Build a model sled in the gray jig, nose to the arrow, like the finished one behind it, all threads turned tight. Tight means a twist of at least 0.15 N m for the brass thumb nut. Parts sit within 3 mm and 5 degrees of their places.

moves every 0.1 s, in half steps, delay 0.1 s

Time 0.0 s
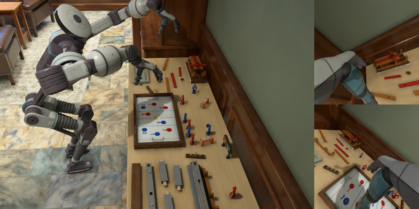C539 R490725581501600500594499533119t521486652i530630654m506630655e389663485 L526703716500600500406500467119t522514652i530370654m506370654e420699773

hold
Li499500500m500502500
Li497500500m500524498
Li494500500m500554482
Li493500499m502568454
Lm503551448
Lm502523461
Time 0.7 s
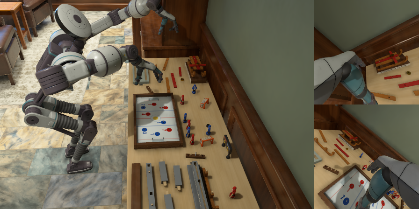C539 R490725581501600500594499533119t521486652i530630654m506630655e389663485 L526703716500600500406500467090t522514652i523372654m507434625e420699773

Lm501506483
Lm500502492
Li499501500m500500494
L497508494500510500500t500497501i499504500
L493520483498524500500t500493501i500507500
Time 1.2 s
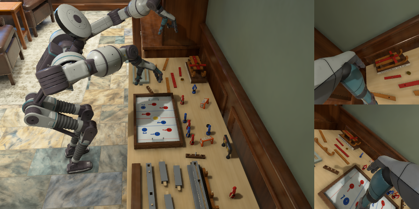C539 R490725581501600500594499533119t521486652i530630654m506630655e389663485 L526703716500600500405500468082t522514652i522377655m508446594e420699773

L492530477498532500500t500490501i500507499
L492534473498538500500t500489501i500507499
L489534471498540500500t500490500i500507499
L489536471496540501500t500490500i500508500
L489536471496540503500t500489500i500510497e492532511
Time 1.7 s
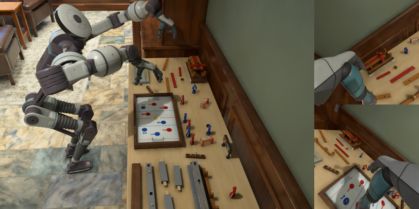C539 R490725581501600500594499533119t521486652i530630654m506630655e389663485 L523711709500600499400500500062t522499653i522389655m508445593e419707777

L492534473496540503500t500490499i501511491
L492534473496540501500t500490494i502511486
L489536471496540501500t501489487i502510483
L489536471496540501500t502489483i502509489
L491534471496540501500i502509495
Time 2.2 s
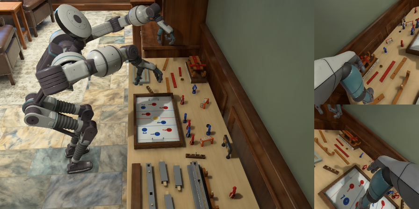C539 R490725581501600500594499533119t521486652i530630654m506630655e389663485 L520721701498600497407499538035t523482645i524407638m508445593e418716778

L492536473498540502500t501494491i501503499
L489536471498540502500t500492496i500504500e509526491
L489534471496540503500t500493499i500501500
L489534471496540501500t500498502i501506498m500500498
L491536471498540500500t500504500i500502500m500501500
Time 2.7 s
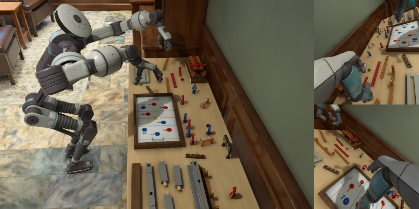C539 R490725581501600500594499533119t521486652i530630654m506630655e389663485 L517731692496600496431500573020t524471634i525415635m508445593e421727775

L491536471498540502500t500502499
L491534471498540502500t500497498m500500501
L491536471498540502500
L489538471496540501500t500495500e520522475
L489544471496540501500t501495498i501507497m500500498
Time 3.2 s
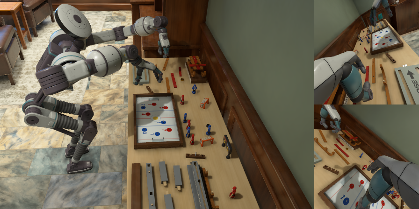C539 R490725581501600500594499533119t521486652i530630654m506630655e389663485 L515740685494600496460501592018t524469633i525416635m508446593e426733769

L492550473498536502500t501489496i502512495m500501496
L492554477500532502500t500500499i500501500m501500500
L495556483500526500500t499502501i499495502m500500502
L496558488500518500500
L497556494498510502500t500502502
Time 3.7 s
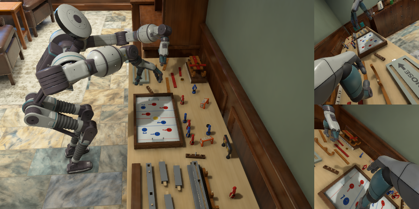C539 R490725581501600500594499533119t521486652i530630654m506630655e389662485 L513756679493600497490502599014t524466632i526418635m508446593e430743762

L497552496e494522501
L500536498500500500500i500499500
hold
hold
hold
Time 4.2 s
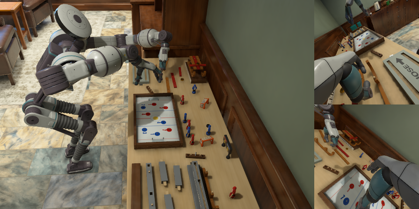C539 R490725581501600500594499533119t521486652i530630654m506630655e389663485 L512764678492600497492503600015t524467634i526416635m508446593e429746762

hold
L490518500
L477534497
L473544496
L477544495
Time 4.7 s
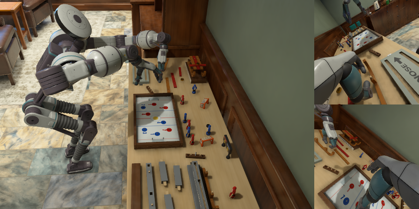C539 R490725581501600500594499533119t521486652i530630654m506630655e389663485 L509768678493600497492503600015t524467634i526416635m508446593e427749763

L485542496
L494536499
L500520500
L500506500
hold
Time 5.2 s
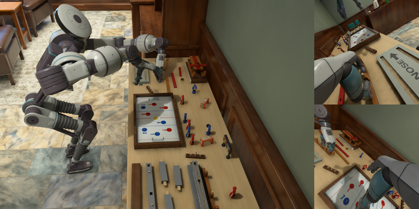C539 R490725581501600500594499533119t521486652i530630654m506630655e389663485 L507777677492600497492503600015t524467634i526416635m508446593e424755765

Lt500498500i500501500
Lt500495500i501505501
hold
Li501505500
Li500506500
Li500506500
Lt500499500i500505500
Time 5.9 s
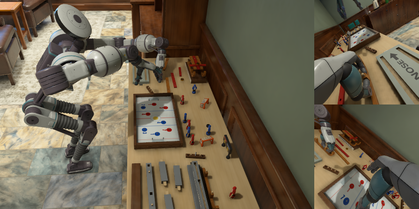C539 R490725581501600500594499533119t521486652i530630654m506630655e389663485 L507777677492600497492503600008t524462634i527422636m508446593e424755765

Lt500498500i500501500
Lt500499499i500502499
Lt500496497i501505497m500500497
Lt501494496i502508495m500501496
Lt501493497
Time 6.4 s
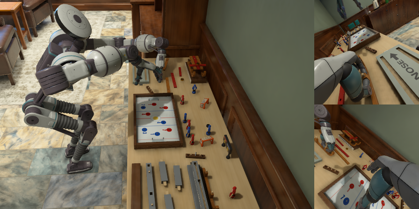C539 R490725581501600500594499533119t521486652i530630654m506630655e389663485 L507777677492600497492503600004t524461632i527427635m508446591e424755765

Lt501492497i502508497m500500496
Li501508497m500500496
Lm501500496
Lm501500496
hold
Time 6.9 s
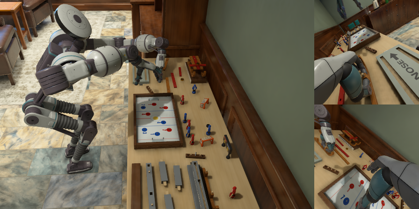C539 R490725581501600500594499533119t521486652i530630654m506630655e389663485 L507777677492600497492503600003t524461632i527427635m509446585e424755765

L500496500m500500496
L500474500
L500448500m500499497e510468502
L500420500e514454502
L494402499e514450502
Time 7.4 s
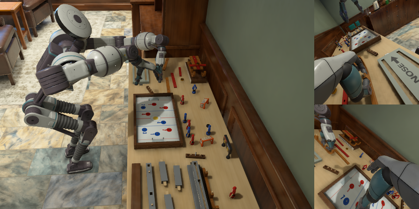C539 R490725581501600500594499533119t521486652i530630654m506630655e389663485 L507767678493600497492503600004t524461633i527427635m509445580e425749765

L473402498m500499498e505454509
L451414498500498500500e491464522
L422452496500496500500e467490537
L406494494500496500500e453514546
L423534498498498500500e452532540
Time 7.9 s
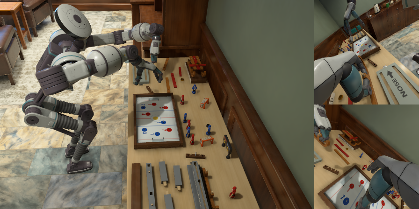C539 R490725581501600500594499533119t521486652i530630654m506630655e389663485 L494749676493600497490502599004t524461632i527427635m509444578e423742770

L451558498498498500500e460540527
L477566497e472538515
L492562499
L498554500
L500544500
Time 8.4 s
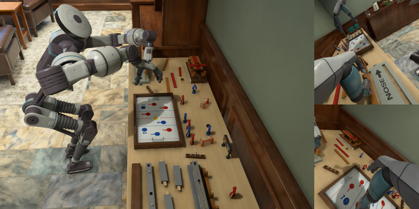C539 R490725581501600500594499533119t521486652i530630654m506630655e389663485 L484765676494600496488503599004t524461632i527427635m509444578e413753777

L500526500
hold
hold
L500500500500500502500
L502504500498502514500
L506508499496502525500
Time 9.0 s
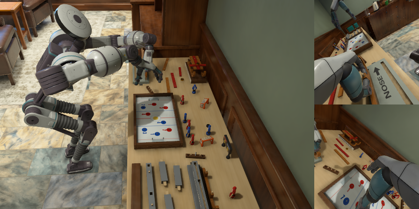C539 R490725581501600500594499533119t521486652i530630654m506630655e389663485 L484769676493600496488503599004t524461632i527427635m509444578e412754776

L508512501496500525500
L508512501499500522500
L504510501500500516500
L502506500
L502504500
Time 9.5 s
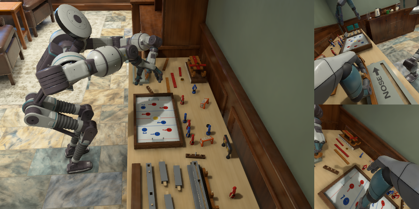C539 R490725581501600500594499533119t521486652i530630654m506630655e389663485 L485771676473596494488503599004t524461632i527427635m509444578e417756771

L504502499
L502502500501500494500
L496502499501500482500e482496517
L492504499502500475500
L490506502501500480500
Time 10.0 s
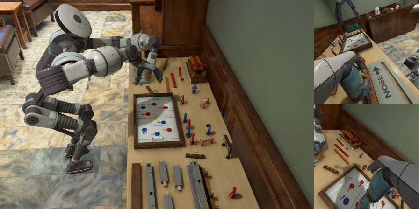C539 R490725581501600500594499533119t521486652i530630654m506630655e389663485 L485772676479597494489503599004t524461632i527427635m509444578e416756773

L492510501500500484500
L496510501500500486500
hold
L498502500
hold
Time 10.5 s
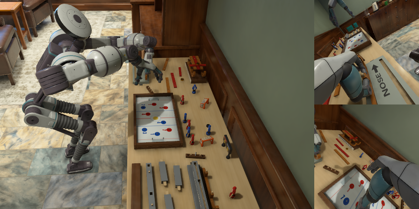C539 R490725581501600500594499533119t521486652i530630654m506630655e389662485 L484774676493600495489504599004t524461632i527427635m509444578e411757776

hold
Lt501495499i501505498
Lt500499500i500501500
Lt500501500i500499500
hold
Lt500501500i500499500
Lt500501500i500499500
Lt500504500i499496499
Lt500508500i499490499m500501505
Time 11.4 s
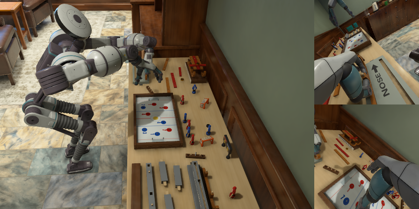C539 R490725581501600500594499533119t521486652i530630654m506630655e389662485 L484774676493600495489504599007t524462633i527425635m509444578e410757776

Lt500506501i499492500m500501507
Lt500502500m499499509
Lt500498500m499500508
L500498500m499500507
Lm500501505
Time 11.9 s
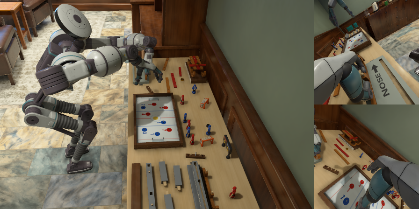C539 R490725581501600500594499533119t521486652i530630654m506630655e389662485 L484774676493600495489504599017t524468633i526417635m508445587e411757776

L500498500
L500492500
L500468500m500500501
L502442500
L502418500e520454501
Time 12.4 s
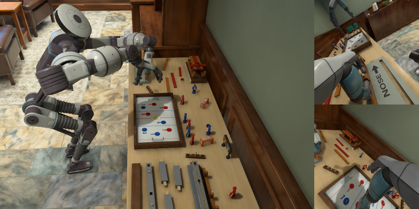C539 R490725581501600500594499533119t521486652i530630654m506630655e389662485 L484771676493600495489504599015t524467633i526417635m508446592e411756776

L500406500
L500400500
L500406500
L500426500
L500450500e512466498
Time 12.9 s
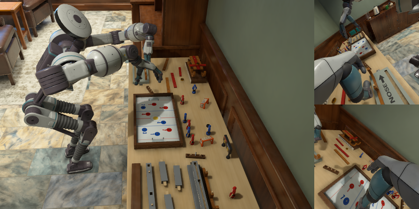C539 R490725581501600500594499533119t521486652i530630654m506630655e389663485 L484747676493600495489504599015t524467633i526417635m508446593e417743775

L500476500
hold
hold
hold
hold
hold
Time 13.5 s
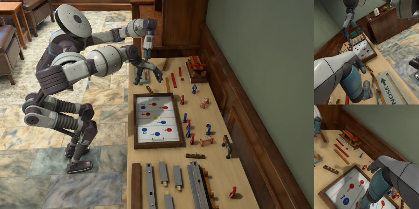C539 R490725581501600500594499533119t521486652i530630654m506630655e389663485 L484740676493600495489504599015t524467633i526417635m508446593e419739775

B500498499
B501495497
B502493496
B502490494
B502487492
B503484491
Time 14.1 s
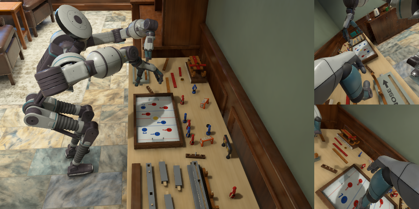C539 R491725577501600500595499532119t521486652i530630654m506630655e389663482 L486740672493600495490504599015t524467633i526417635m508446593e422739771

B504482489
B504479488
B505477486
B505475485
B505473484
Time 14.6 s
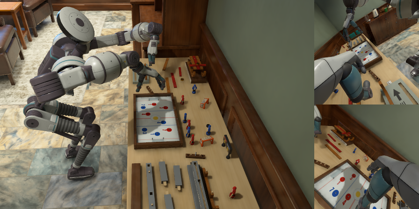C539 R494725561501600500596499528119t521486652i530630654m506630655e387663471 L493740656492600495495504600015t524467633i526417635m508446593e433739758

B505470483
B506469482
B507467481
B507466480
B507464479
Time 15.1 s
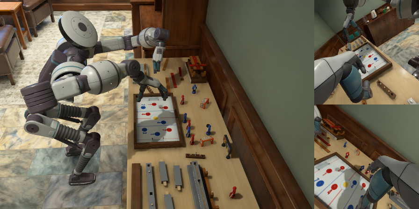C539 R497725535501600500598499521119t521486652i530630654m506630655e385663452 L503740630492600496501504600015t524467633i526417635m508446593e450739736

B507463478
B507462477
B507461477
B507461477
B507460477
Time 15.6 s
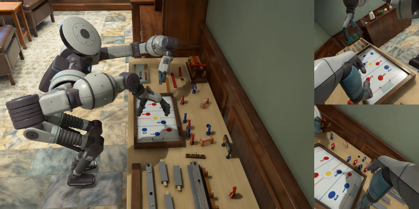C539 R498725503501600500599499513119t521486652i530630654m506630655e380663430 L512740597492600496510504599015t524467633i526417635m508446593e468739707

B507460476
B507460476
B507461477
B507461477
L500500502500500498500 B507462477
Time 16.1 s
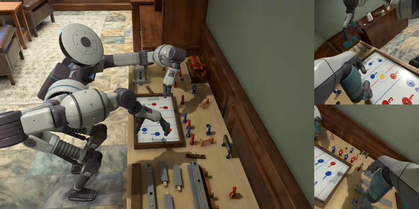C539 R497725469501600500600499504119t521486652i530630654m506630655e372663407 L519740561491600497519504598015t524467633i526417635m508446593e485739675

L500500500 B507462478
B507463479
B507465479
B507466480
B506468481
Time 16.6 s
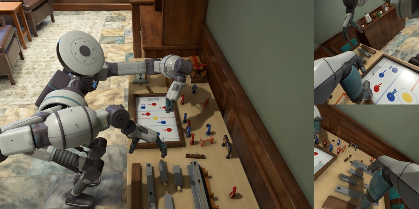C539 R493725437501600500600499496119t521486652i530630654m506630655e363663386 L522740527492600498527504596015t524467633i526417635m508446593e498739644

B506469482
B506471483
B505473484
B504476485
B504478487
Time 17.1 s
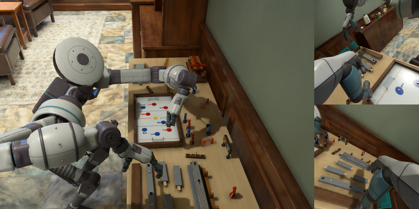C539 R487725412501600500599499489119t521486652i530630654m506630655e355663369 L523740500492600499533504594015t524467633i526417635m508446593e507739618

B504480488
B504483490
B503485491
B502488493
B502491495
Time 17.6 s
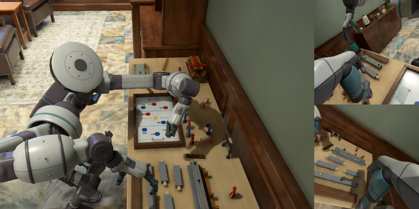C539 R483725395501600500599499485119t521486652i530630654m506630655e348663358 L523740481492600499538504593015t524467633i526417635m508446593e512739599

B502494496
B501496498
hold
hold
hold
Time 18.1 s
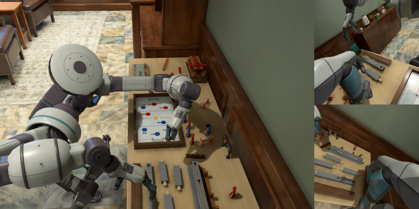C539 R482725391501600500599499484119t521486652i530630654m506630655e347663356 L522740477492600499538504592015t524467633i526417635m508446593e513739596

L519502479500496500500
L539506453500490500500
L560510430500486500500
L574512414500482500500
L581512406502480500500e518480420
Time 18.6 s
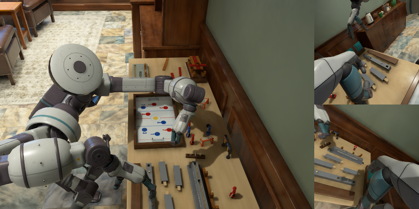C539 R482725392501600500599499484119t521486652i530630654m506630655e347663356 L530741469491600498533504594015t524467633i526417635m508446593e515738588

L584514404502478498500e517474414
L584512402499478496500e512476411
L584512402499478496500e508478408
L584512404500478498500e505476402
L584514404500478498500e498476399
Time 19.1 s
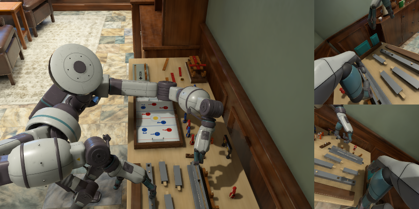C539 R482725391501600500599499484119t521486652i530630654m506630655e347662356 L552744443491600498514503599015t524467633i526417635m508446593e519732563

L580520404499480496500e494474396
L575526411499480494500
L558548432499484496500
L538564458499490496500
L519568479499494496500
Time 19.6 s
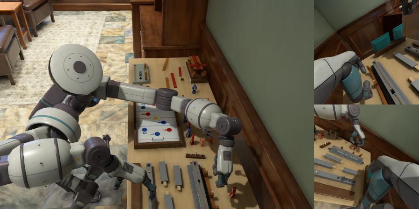C539 R482725391501600500599499484119t521486652i530630654m506630655e347663356 L573754419491600498496502600015t524467633i526417635m508446593e516729533

L507556493
L502532500
L500510500
hold
hold
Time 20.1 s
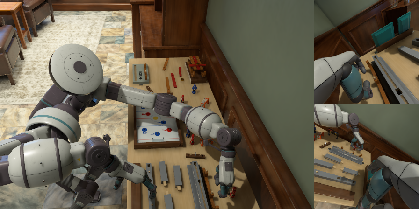C539 R482725392501600500599499484119t521486652i530630654m506630655e347663356 L575763417492600497494502600015t524467633i526417635m508446593e516733533

L490518502e502508514
L480536501
L476544500
L478544499
L486542500
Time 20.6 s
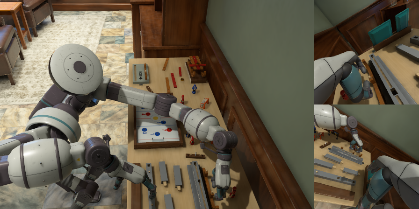C539 R482725391501600500599499484119t521486652i530630654m506630655e347663356 L571770417493600497494502600015t524467633i526417635m508446593e516737536

L496534499
L500520500
hold
hold
Lt500499500i500502500
